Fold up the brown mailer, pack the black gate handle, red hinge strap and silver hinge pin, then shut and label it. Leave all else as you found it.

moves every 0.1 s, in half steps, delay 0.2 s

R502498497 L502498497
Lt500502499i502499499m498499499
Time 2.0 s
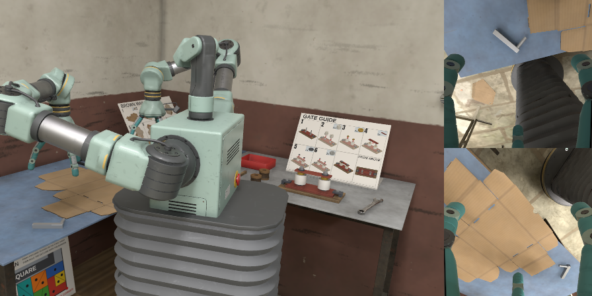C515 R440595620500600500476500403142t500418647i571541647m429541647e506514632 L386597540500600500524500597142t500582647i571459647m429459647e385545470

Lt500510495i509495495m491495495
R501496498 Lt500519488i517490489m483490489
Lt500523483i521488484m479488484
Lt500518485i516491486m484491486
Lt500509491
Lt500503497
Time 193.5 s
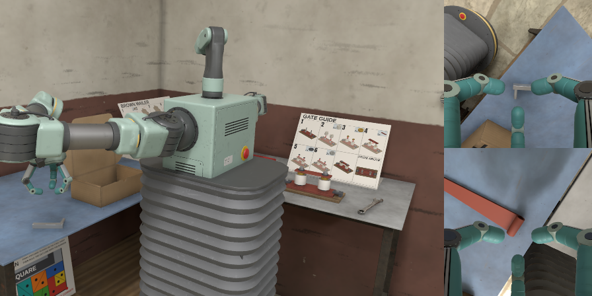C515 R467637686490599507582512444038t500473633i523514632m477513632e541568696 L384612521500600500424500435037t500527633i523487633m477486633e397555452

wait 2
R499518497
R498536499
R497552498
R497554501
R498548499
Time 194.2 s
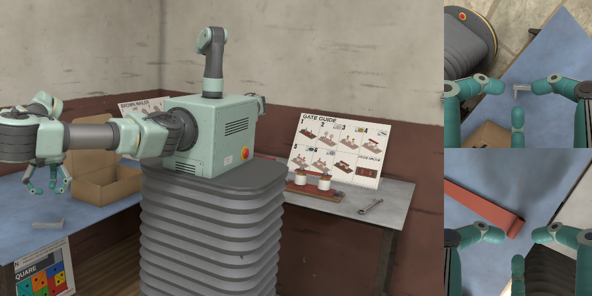C515 R466640686490599507582512444038t500473633i523514632m477513632e540569697 L384612521500600500424500435037t500527633i523487633m477486633e397555452

R501536498
R501520498
hold
hold
Rt500505500i497498500m503498500
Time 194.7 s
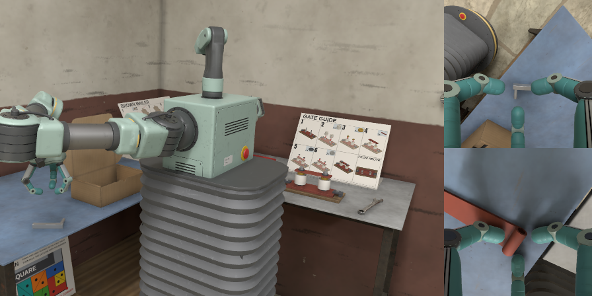C515 R466649686490599507582512444038t500473632i523514632m477513632e538572697 L384612521500600500424500435037t500527633i523487633m477486633e397555452

Ri496497500m504498500
Rt500505500
Ri496498500m504498500
Rt500502500i496498500m504498500
Rt500502501i496498500m504498500
Rt500503501i496498500m504498500
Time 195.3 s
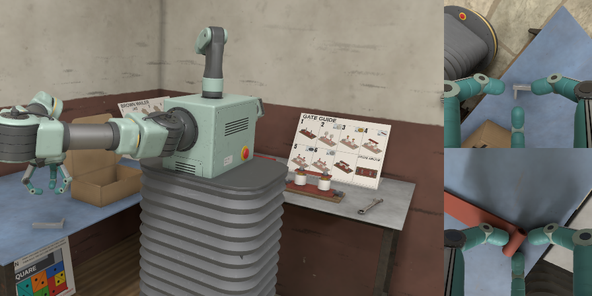C515 R466649686490599507582512444028t500479632i519511632m480511632e538572697 L384612521500600500424500435037t500527633i523487633m477486633e397555452

Rt500503501i496498500m504498500
Rt500498500i496497500m504497500
Rt500497500i496497500m504497500
Ri496497500m504497500
Ri495497500m504497500
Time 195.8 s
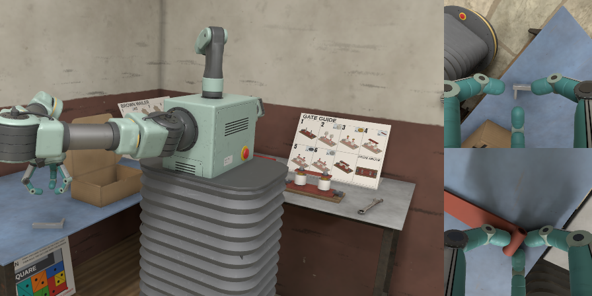C515 R466649686490599507582512444019t500481632i514509633m486509633e538572697 L384612521500600500424500435037t500527633i523487633m477486633e397555452

Ri495497500m504497500
Ri495496499m505497499
Ri500499499m505496499
Rm505496499
Rt500502501i498498499m501498499
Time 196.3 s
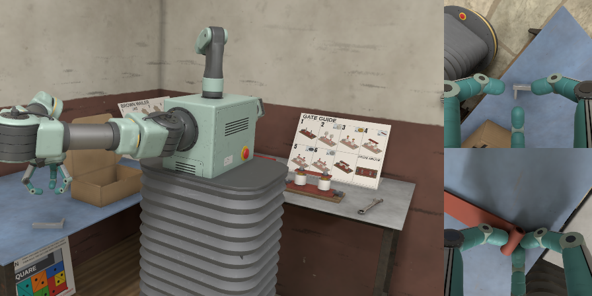C515 R466649686490599507582512444013t500478632i508506634m491506633e538572697 L384612521500600500424500435037t500527633i523487633m477486633e397555452

Rt500510496i488492491m510493490
Rt500517491i479487481m518488480
Rt500521486i476485473m523485473
Ri477485475
Rt500521486m523485474
hold
Ri477485474
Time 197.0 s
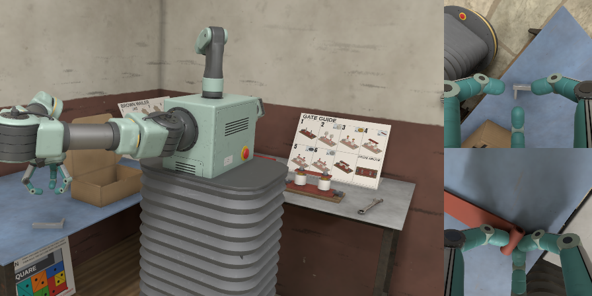C515 R466649686490599507582512444007t500480632i505505632m494505632e538572697 L384612521500600500424500435037t500527633i523487633m477486633e397555452

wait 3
R503498499
R503490499
R503478499
R501460498
R501444498
R500428500
R501424498
R501442498
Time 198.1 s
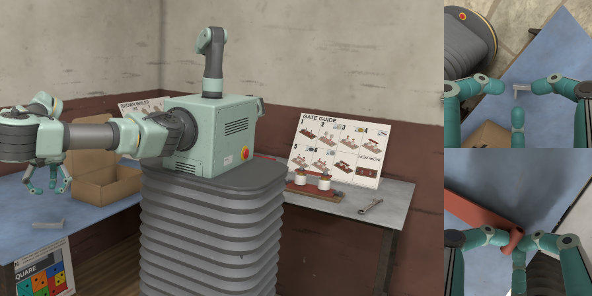C515 R466644686490599507582512444007t500480632i505505632m494505632e539570697 L384612521500600500424500435037t500527633i523487633m477486633e397555452

R501468498
hold
hold
hold
R471490462499520502500
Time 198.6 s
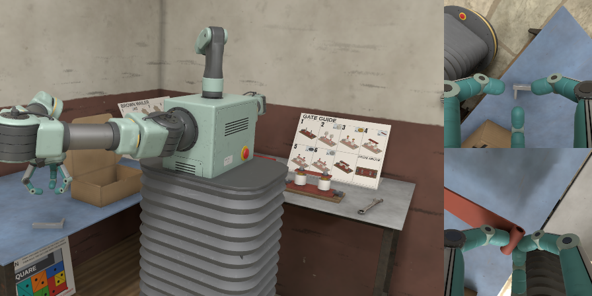C515 R466634686490599507582512444007t500480632i505505632m494505632e540568697 L384612521500600500424500435037t500527633i523487633m477486633e397555452

R442484425498540499500e404508518
R415478395498556499500e355506520
R409476390499562497500e334508510
R407476389498564499500e332508499
R410476388498566499500e327516483
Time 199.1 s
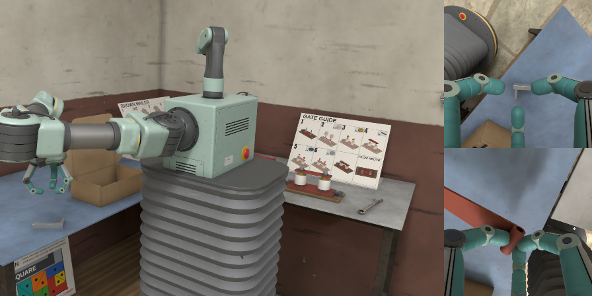C515 R458632677492599507571511430007t500480632i505505632m494505632e528569699 L385612521500600500424500435037t500527633i523487633m477486633e397555452

R411478391498568499500e330516471
R408478391500570500500
R407482393501574498500
R405484392503576499500
R406484395503576499500
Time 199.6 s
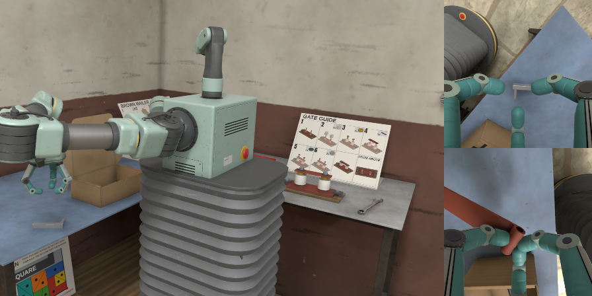C515 R438628654498600509529509405007t500480632i505505632m494505632e492571696 L384612521500600500424500435037t500527633i523487633m477486633e397555452

R406484395504574500500
R408486396504570500500
R408486396504562500500t500521485e384492401
R408490396503548502500e394488395
R409496398502532504500e408484396
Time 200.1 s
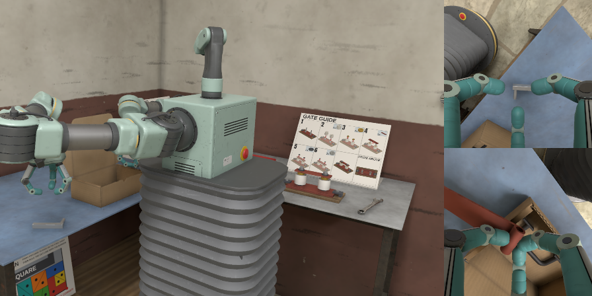C515 R418625631504599511475511404007t500480632i505505632m494505632e460574678 L384612521500600500424500435037t500527633i523487633m477486633e397555452

R414514401502520504500e419496393
R424534412501514503500e434512399
R447572439
R474600469501504503500
R493594492
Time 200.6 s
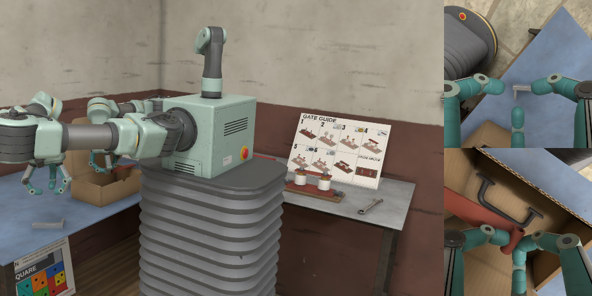C515 R398627609506599511451513414007t500480633i505505632m494505632e440572656 L384612521500600500424500435037t500527633i523487633m477486633e397555452

R503564499
R503532502
R503514502500500500500
R503506502
hold
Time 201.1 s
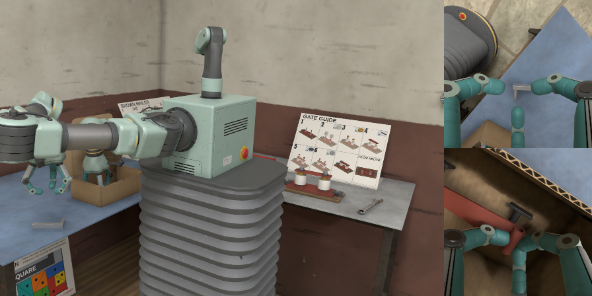C515 R394644605506599511449512415007t500480633i505505632m494505632e439583650 L384612521500600500424500435037t500527633i523487633m477486633e397555452

hold
hold
hold
hold
hold
R505496503
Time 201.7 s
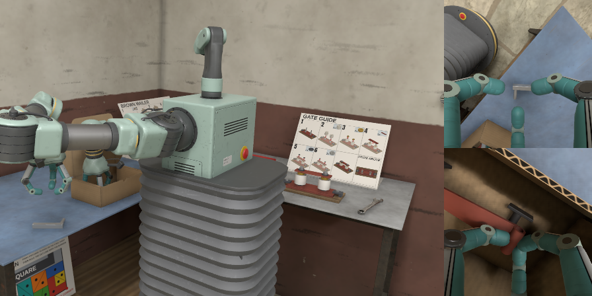C515 R394645605506599511449513415007t500480632i505505632m494505632e439584650 L384612521500600500424500435037t500527633i523487633m477486633e397555452

hold
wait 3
R503498499t500519486i480486477m521486477
Rt500511493i492493489m509493489
Rt500501498i509502498m493502498
Rt500497500i515506501m486506501
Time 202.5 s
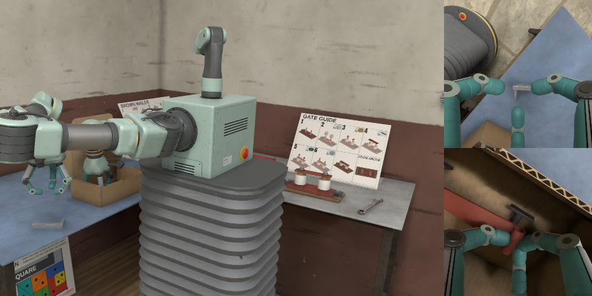C515 R395645605506599511449513415007t500480632i505505632m494505632e439584650 L384612521500600500424500435037t500527633i523487633m477486633e397555452

Rt500496501
Ri510504502m490504502
Rt500499501i504502501m496502501
hold
Rt500501500
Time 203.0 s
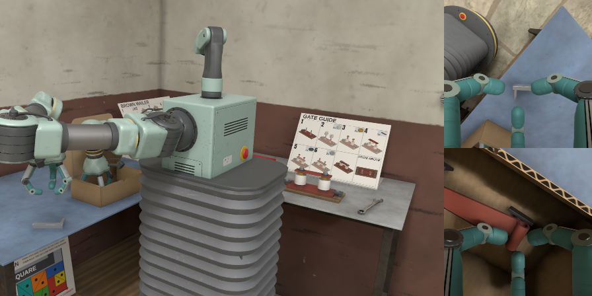C515 R395645605506599511449513415029t500477633i519511632m481511633e439584650 L384612521500600500424500435037t500527633i523487633m477486633e397555452

hold
R502490501
R502478501
R502450501
R504420500
R503392502
R504378500
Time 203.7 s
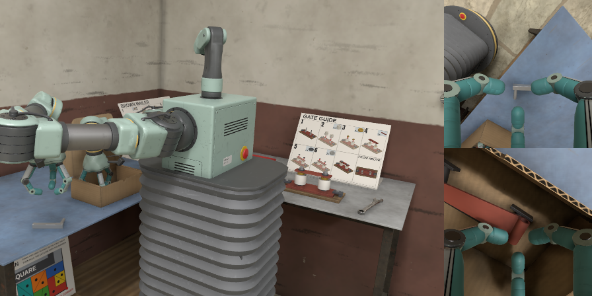C515 R394640605506599511449513415030t500478633i520512633m480511633e439582651 L384612521500600500424500435037t500527633i523487633m477486633e397555452

R503394499
R503432499
hold
hold
hold
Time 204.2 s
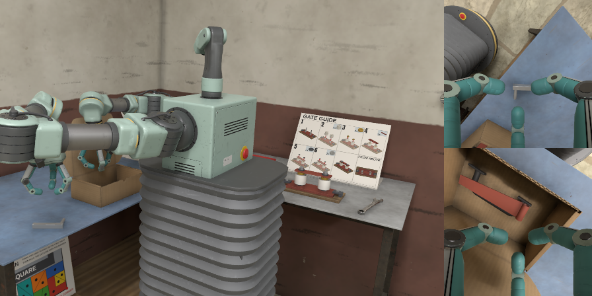C515 R395620605506599511450512415030t500478633i520512633m480511633e437567652 L384612521500600500424500435037t500527633i523487633m477486633e397555452

R537494533498496499500t500496500i503502500m497502500 L499508509500528500500
R571490564497492501500 L497520517500558500500
R600488590495488501500t500496500 L495528525500580500500
R606488596495486501500 L494530527500586500500
R607486594495486501500 L492530526502586501500
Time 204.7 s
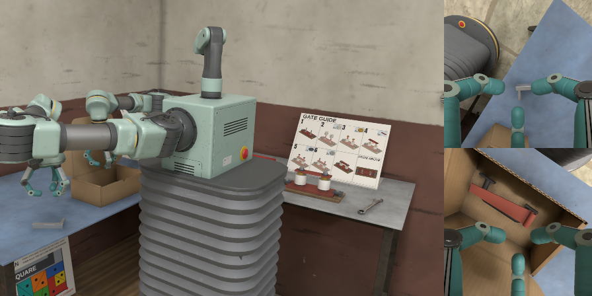C515 R401619611506599510452512413036t500474633i522513633m478513633e441566657 L383614522501600500413501451037t500527633i523487633m477486633e396555453

R605486593496486500500 L491532523502586501500
R605486591496486500500 L490532522502586501500e479496527
R604486592496486500500 L490532522500586500500
R605486593496486500500 L489530523500586500500
R604488595496486500500 L489530523500586500500
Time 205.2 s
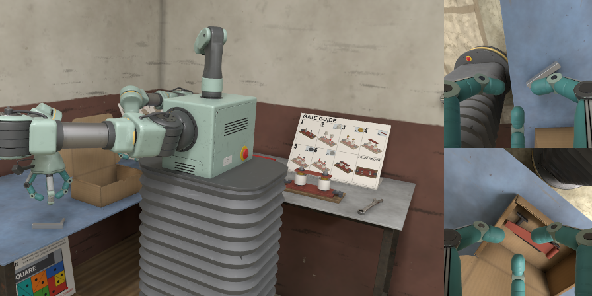C515 R423617631503600507461508408037t500473633i523513633m477513633e462566680 L381622527501600500401501513037t500527633i523487633m477486633e392556458

R605488593496486500500 L488530525502586501500
R605486593496486500500 L488530525502586501500
R605486593495484501500 L488530525502586501500
R605486593495486501500 L486532524502588501500e478496538
R604488592495486501500 L485532526502588501500
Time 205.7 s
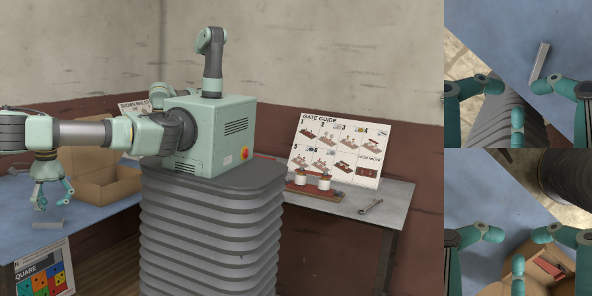C515 R445614652502600504471504404037t500473633i523513633m477513633e492565696 L378629533500600500428501570037t500527633i523487633m477486633e388556464

R600488590497486501500 L485530526500584500500
R588490576497488501500 L488524521500572500500
R567490560499490502500 L491520516500556500500
R541492533 L495510509502534501500
L498504503
